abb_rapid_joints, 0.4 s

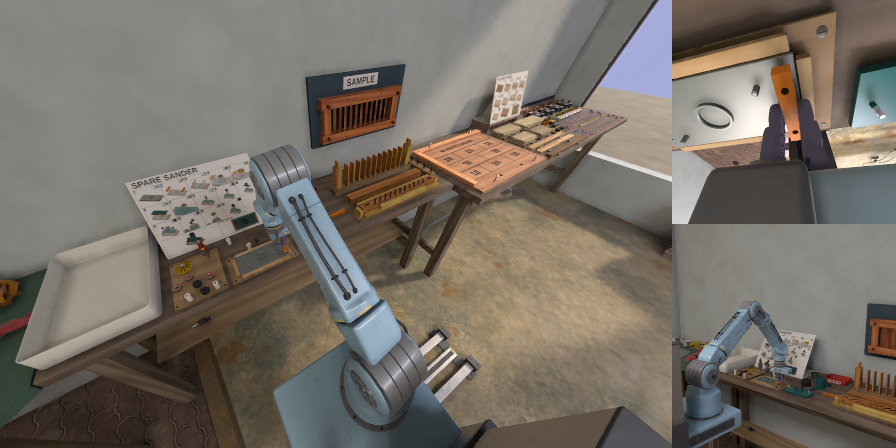R joints -6 48 -6 96 -5 43 -14, 610 24 23, 0 -1 -100, 0 -100 1, 12. Torso joints 528. Base. Camera 10 141 688, 61 -38 -70, -53 -85 0
MoveAbsJ [-6.3,47.9,-5.6,95.5,-4.8,43.0,-13.9], vmax, fine, tool0;
g_MoveTo 12.5;
Set_torso [528.2];
Set_base [0.0,0.0,0.0];

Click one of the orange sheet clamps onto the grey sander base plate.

MoveAbsJ [-6.1,49.5,-5.4,95.3,-4.3,41.4,-13.6], vmax, fine, tool0;
g_MoveTo 0.0;
Set_base [0.0,0.3,0.0];
